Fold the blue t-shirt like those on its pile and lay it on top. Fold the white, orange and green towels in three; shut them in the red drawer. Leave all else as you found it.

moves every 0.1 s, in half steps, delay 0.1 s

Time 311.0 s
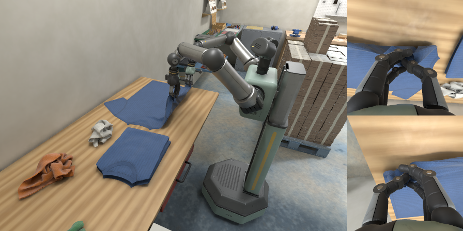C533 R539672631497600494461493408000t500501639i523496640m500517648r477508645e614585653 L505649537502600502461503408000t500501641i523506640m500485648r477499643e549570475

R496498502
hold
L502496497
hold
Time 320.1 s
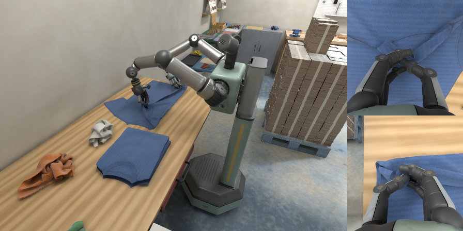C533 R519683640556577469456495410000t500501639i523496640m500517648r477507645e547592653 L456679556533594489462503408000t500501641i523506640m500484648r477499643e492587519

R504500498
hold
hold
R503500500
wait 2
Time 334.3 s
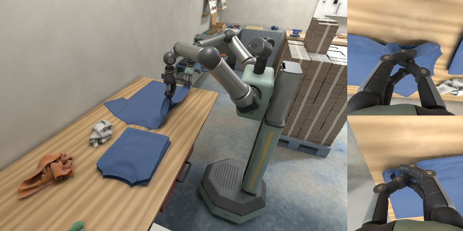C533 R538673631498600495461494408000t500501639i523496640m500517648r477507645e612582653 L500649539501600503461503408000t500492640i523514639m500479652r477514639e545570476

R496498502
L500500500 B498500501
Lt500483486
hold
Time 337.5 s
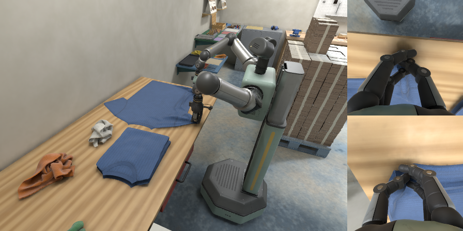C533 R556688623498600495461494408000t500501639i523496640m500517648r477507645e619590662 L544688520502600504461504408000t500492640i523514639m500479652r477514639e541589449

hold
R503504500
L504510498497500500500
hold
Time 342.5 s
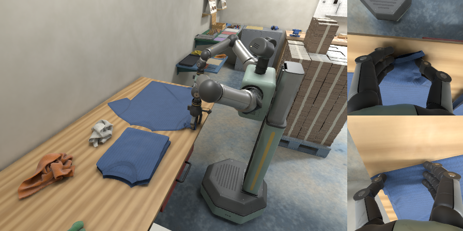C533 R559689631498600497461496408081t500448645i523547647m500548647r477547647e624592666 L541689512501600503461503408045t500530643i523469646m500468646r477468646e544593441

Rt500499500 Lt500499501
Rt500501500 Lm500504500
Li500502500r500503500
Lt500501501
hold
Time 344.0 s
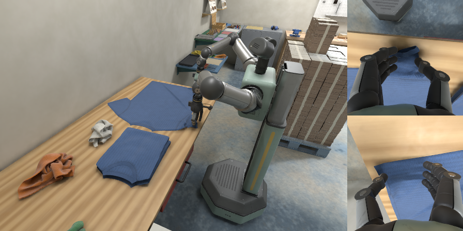C533 R558683628498600496461496408080t500450645i523547647m500548647r477547647e623589663 L542682514501600503461504408038t500531644i523475647m500475647r477474646e545590441

R503472500 L502476501t500510500i500488500m500488500r500488500
R503476500 L503478500t500512500i500488500m500488500r500488500
R501486498 Lt500510500i500490500m500490500r500491500
L501496498t500507500i500494500
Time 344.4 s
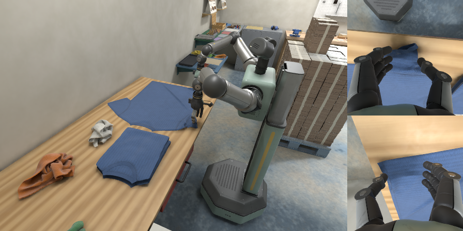C533 R558677628498600496461496408080t500450645i523547647m500548647r477547647e625586663 L542677515501600503461504408059t500539645i523462647m500462647r477461647e548588440

hold
hold
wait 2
R502500501 L502500501
hold
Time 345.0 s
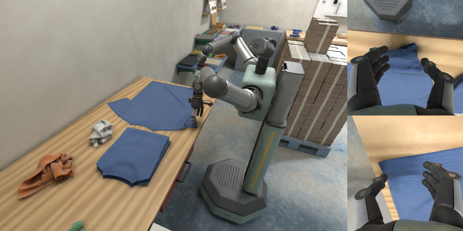C533 R558677628498600496461496408080t500450645i523547647m500548647r477547647e625586662 L542677514501600503461504408072t500545645i523456647m500456647r477456647e548588440

hold
hold
R506502502500498500500t500502500i500499500m500499500r500499500 L499502502500498500500t500499500i500501500m500501500r500501500
R511506506t500505500i500498500m500498500r500498500 L498508503500496500500t500496500i500502500m500502500
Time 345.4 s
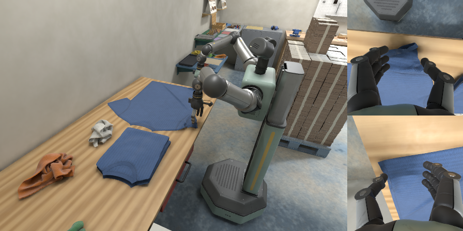C533 R558677628498600496461496408080t500450645i523547647m500548647r477547647e625586662 L542677515501600503461504408072t500545645i523456647m500456647r477456647e548588440

R514510508500496500500t500501500i500499500m500499500r500499500 L496510505500496500500t500499500i500501500m500501500
R514510508t500503500i500497500m500496500r500496500 L496508505500494500500t500496500i500502500m500502500r500502500
R512510507500498500500t500506500i500497500 L498508503t500487498i500507499m500507499r500507499
R512510507500496500500t500515499i500492500m500492500r500492500 L497510500502496501500t500497500i500503500m500503500r500502500
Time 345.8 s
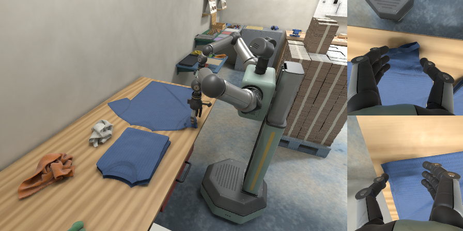C533 R561679630498600496464496407075t500453645i523545647m500545647r477545647e627588664 L540679516502600503465504406068t500543645i523458647m500457647r477458647e546588442

R511512506t500500499i500498500m500498500r500498500 L497512500502494501500t500498500r500501500
R510512503500496500500t500500499i500497500m500497500r500497500 L499514502500494500500i500501500m500501500r500501500
R507514503500496500500t500498500 L499514502500494500500i500502500m500503500r500503500
R506516502500496500500t500501500i500498500m500498500r500498500 L500514500500494500500t500499500m500502500r500502500
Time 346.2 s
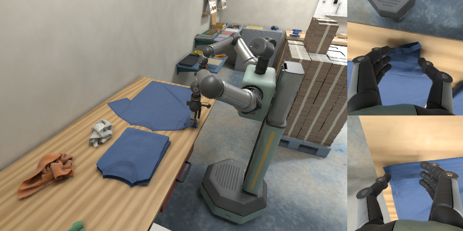C533 R562682631499600496466496406065t500458645i523541647m500541647r477541647e628589666 L540682516501600504468504405061t500538645i523461647m500460647r477460647e545590442

R504516501t500503500 L502516501t500498500i500501500
R503514500t500508500i500496500m500496500r500496500 L502516501500498500500t500494500i500503500m500502500r500502500
R503516500t500501500i500499500m500499500r500499500 L503516500t500500501i500502500
R503516500t500499500 L501514498t500501500i500501500
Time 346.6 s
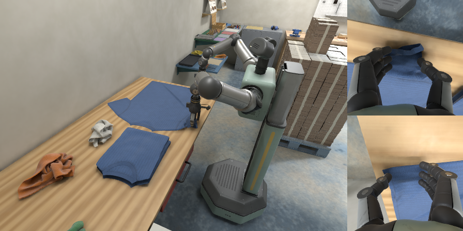C533 R563686632499600496468496405059t500462645i523538647m500538647r477538647e628591666 L539686516501600504471504404056t500536645i523463647m500463647r477463647e543591443

R503516500r500501500 L501514498
R503514500 L503514500
L503510500
hold
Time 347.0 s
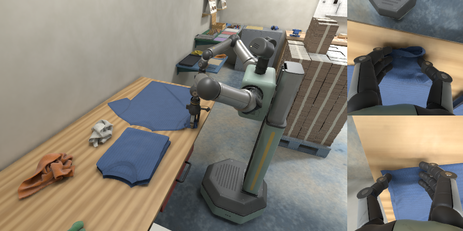C533 R563689632499600496468496405060t500460645i523538647m500539647r477538647e627593667 L539689516501600503471504404056t500538645i523464647m500464647r477464647e542593444

hold
R501504498t500500501
R501504496t500508499i500496499m500496499r500496499e497496498 Lt500492499i500504499m500504499r500505499
R499504494t500519497i500490499m500490499r500490499 L501504498503500500500t500480496i500511498m500510498r500511498
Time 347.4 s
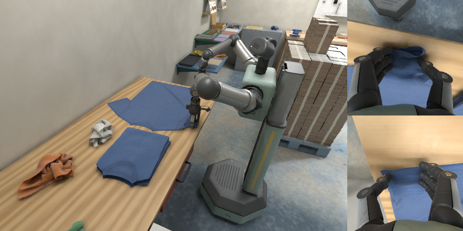C533 R563689632499600497468497405061t500460645i523538647m500539647r477538647e626593667 L539689516501600503471503404056t500538645i523464647m500464647r477464647e542592445

R499504494t500531491i500484497m500484497r500484497 Lt500469491i500517497m500516497r500517497
R499504494t500533489i500482497m500482497r500482497 Lt500468489i500518497m500518497r500518497
R499502494t500524492i500484497m500484497r500484497 Lt500477492i500515497m500516497r500515497
R501500496499500502500t500510498m500488499r500489499 Lt500491498i500509499m500511499r500511498
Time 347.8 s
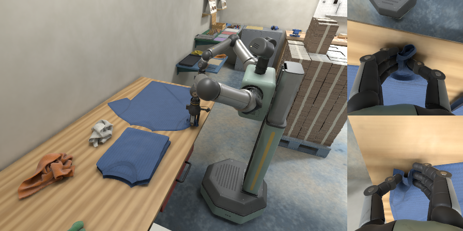C533 R562689630499600496468496405017t500489637i523522644m500523644r477523644e626592666 L539689516501600504471504404012t500509637i523481644m500480644r477479644e542593444

R501498496t500501503i500495500m500493500 Lt500500502m500505500r500506499
R501498496t500493505i500501501m500499501r500500501 Lt500506505i500499502m500501501r500500501
R501498496t500487507i500505503m500503502r500504503 L503500500501500498500t500512507i500495503m500497502r500496503
R499500494t500482506i500509503m500508502r500509503 Lt500518507i500491503m500493502r500492503
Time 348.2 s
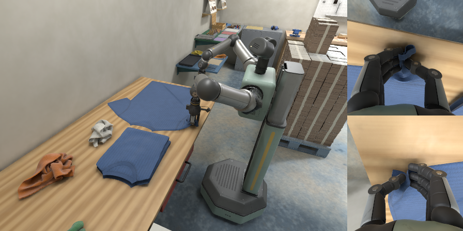C533 R562689630498600496468496405008t500491639i523516644m500517644r477516644e625592666 L539689516501600504471505404006t500507639i523485644m500484644r477485644e542593444

R499500494497500500500t500487505i500505502m500505502r500505502 L501500498t500515506i500494502m500495503r500494503
R499500494t500491503i500503501m500504502r500506502 Lt500513504i500497501m500496502r500495502
R501502496t500497502i500499500m500501501r500501501 L501504498500500500500t500507503i500501500m500500501r500499501
R501502496t500500501m500499500 Lt500502502m500501500r500501500
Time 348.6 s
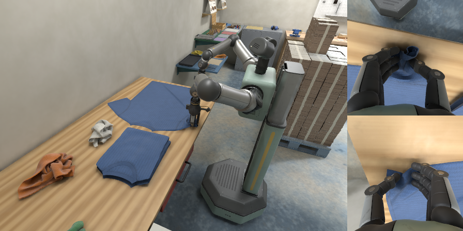C533 R562689628498600495468494406025t500480644i523522646m500522647r477522646e625592666 L539689516501600505471505404022t500518643i523479647m500479647r477479647e542593443

R499504494t500509497i500494498m500494498r500494498 Lt500494499i500505499m500505499r500505499
R501504493t500520492i500489497m500488497r500488497 Lt500484494i500510497m500511497r500511497
R501504493t500529485i500484494m500484494r500483494 L501504498503500500500t500474487i500516494m500517494r500516494
R499500494i500486495m500486495r500486495 L503504500t500476487i500515495m500516494r500515494
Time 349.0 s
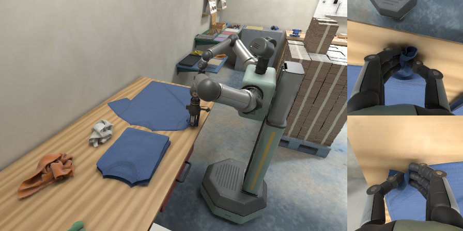C533 R562689627498600495468494406008t500490640i523515644m500515645r477515645e624592666 L539689516501600505471505404008t500510641i523486645m500485645r477486645e542593443

R499498494t500516492i500489497m500488496r500489496 Lt500482490i500511496m500513495r500512496
R501500496499500502500m500486496r500493498 L503500500m500514495
R501500496m500484495r500494498 Lt500483491i500507498m500515495
R499500494t500513494i500497500m500483495r500494499 Li500507498m500516495r500508498
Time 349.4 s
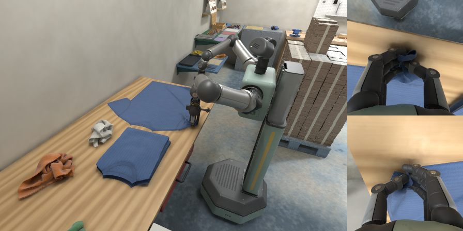C533 R561689626498600494468494406000t500499637i523502641m500516645r477505642e624592666 L539689516501600506471507404001t500504639i523493642m500485645r477494643e542594442

R499500494t500513493r500493498 Lt500483490r500507497
Rt500514492i500497500m500482494 Lt500483490i500508497m500517494r500508497
Rt500514491m500481493r500493497 L501502498501500498500t500482490m500518494
Rt500515491i500498499m500480493
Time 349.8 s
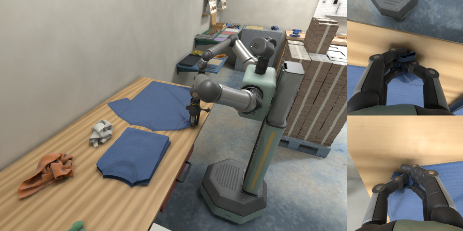C533 R561689626498600494468494406000t500500638i523500641m500516646r477503642e624592666 L539689516501600506471507404001t500504639i523495643m500485646r477495643e542594442

Ri500498499 Lt500482489i500507497r500508497
R501502498r500494498 Lm500519493
Rm500479493 Li500508497m500520493
Rt500515490i500499500r500493497
Rt500516490 Lt500482489
Ri500499500m500478492
Lr500507497
L502502501e500492510
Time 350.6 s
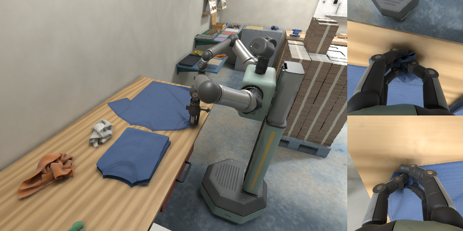C533 R561689626497600494468493406000t500500639i523497640m500517647r477501642e624592666 L539689516502600507471508405001t500503640i523497643m500484646r477496643e543595441

R500496500i500499500 L500494500t500481488
R500490500 L497484500
R500486500500500500500r500493497 L496478502m500521492r500508496
R500484500t500516489m500477491 L497474500t500482489i500505498m500522492
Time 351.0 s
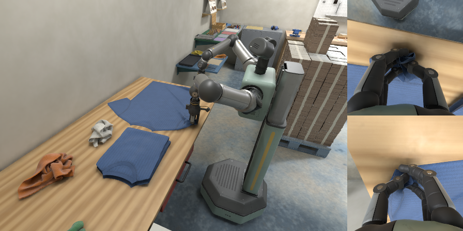C533 R561688626498600494468493406000t500501639i523496640m500517647r477501642e624592665 L539688516502600507471507405000t500501640i523499642m500483647r477497643e543593441

R500484503 L497474500
R500484503 L496476499
R499484502i500499500 L494476501i500504498m500524491r500508496
R500484500 L496476502t500483489
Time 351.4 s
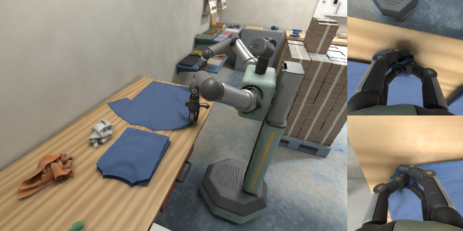C533 R560685626498600494468493406000t500501639i523496640m500517647r477500642e625591665 L538682516502600507471507405000t500500639i523501641m500483648r477497643e545591440

R500490500 L500486500
L501496498
Rm500476491 Lr500509496
Rt500517489
L503498500
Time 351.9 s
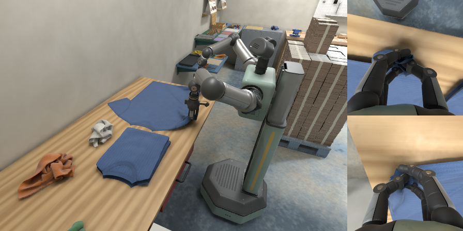C533 R560683626498600494468493406000t500501639i523495640m500517647r477500642e625590665 L537679517502600507471508405000t500499639i523502641m500483648r477498643e546590440

Lm500525490
hold
Rr500493497
Ri500499500 Lt500483488i500504499
L500498500
R493492502m500475491 L489482504
R483484505 L475466508t500482488
R479482507t500517488e487486487 L467460512e503476518
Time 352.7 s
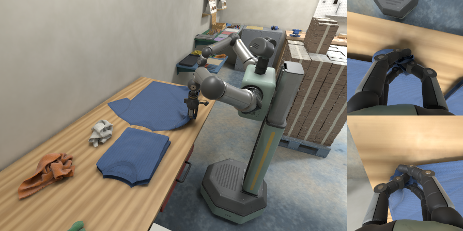C533 R558682626498600494468493406000t500501639i523494640m500517648r477499642e625590664 L535677517502600507471507405000t500499639i523503641m500483648r477498643e546590441

R478482508t500518488m500475490 L466460514
R475484508 L463462514499500502500r500507497
R475488508 L459468516
R473490509497500495500r500494497 L458472518498500499500t500484489m500526489
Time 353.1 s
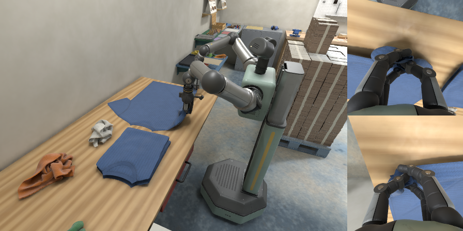C533 R553679628498600494468493406000t500501640i523494640m500517648r477499642e622587662 L527669521502600507471507405000t500497639i523504641m500482649r477503641e546585445

R471490510494500488500i500499500 L455476518497500495500
R470492512494500485500 L452480518496500492500m500527489
R468494511495500483500m500474490r500494497 L452482518496500492500r500504498e488482554
R470496509495500483500 L453484517496498492500i500503499e489482558
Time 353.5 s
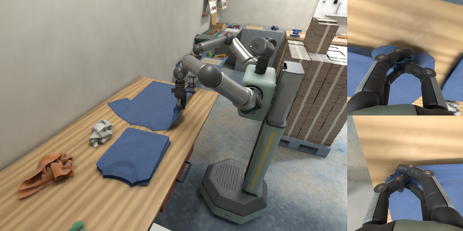C533 R546677631507599490467492406000t500501640i523493640m500517648r477498642e614587657 L516664525507600505471506404000t500497639i523504641m500482649r477503641e544582453

R471496510492500484500 L452486518496500492500e490480564
R470496512494502485500 L452490518498500493500r500504498e493480569
R471498510494502485500e439502438 L452492518497500495500e493486569
R483498505496500492500 L471496510498500496500t500484490e493496548
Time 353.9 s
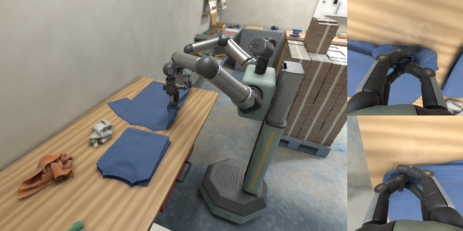C533 R539677633519597485466492406000t500501640i523493640m500517649r477498642e601587647 L505661529513599502472506404000t500496638i523505641m500482649r477504641e542577467

R494496501 L493498502r500504498
hold
Lm500528489r500505498
Lt500484489i500502499
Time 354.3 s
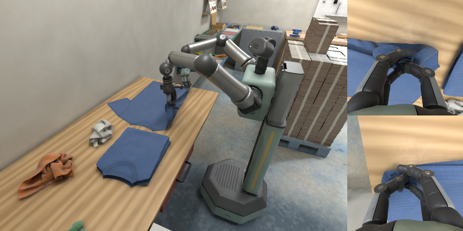C533 R537676633521596484466492406000t500501640i523493640m500517649r477498642e597587642 L503661529515599502472506404000t500496639i523506641m500481649r477504641e542576472

Lm500529489
L500500500i500503499m500529488
R503500500 Lm500530488
L501498498
